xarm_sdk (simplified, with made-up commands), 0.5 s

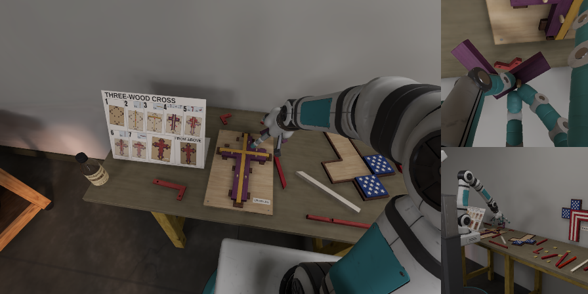R 573 89 125, 56 10 -82, 66 54 52, 8, tips 0 -12 146, 97 -31 142, 6 9 146, -7 10 145, -89 -29 145. Base. Camera 15 198 705, 60 9 -80, 15 -99 0
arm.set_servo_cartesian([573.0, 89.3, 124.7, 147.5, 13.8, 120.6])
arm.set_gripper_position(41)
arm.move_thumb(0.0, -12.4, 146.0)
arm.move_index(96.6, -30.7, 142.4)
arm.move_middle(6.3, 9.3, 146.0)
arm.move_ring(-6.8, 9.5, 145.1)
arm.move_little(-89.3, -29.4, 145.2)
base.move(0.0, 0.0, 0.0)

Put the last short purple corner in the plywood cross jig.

arm.set_servo_cartesian([570.7, 120.4, 124.9, 150.7, -7.0, 90.9])
arm.set_gripper_position(0)
arm.move_thumb(0.0, 0.8, 138.3)
arm.move_index(100.0, -31.8, 139.9)
arm.move_middle(-0.6, -1.2, 138.9)
arm.move_ring(-1.1, 1.0, 139.3)
arm.move_little(-88.9, -29.3, 145.4)
base.move(0.0, -0.2, 0.0)
